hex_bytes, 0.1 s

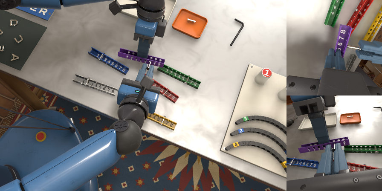R 29 712 327, 24 41 88, 96 1 -26, 8. L 17 731 386, -12 91 -39, -23 -41 -89, 2. Camera 792, 2 94 34, 100 -3 0

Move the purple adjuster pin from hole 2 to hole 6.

8067F48058198027F3FFD800800800800800800FFF
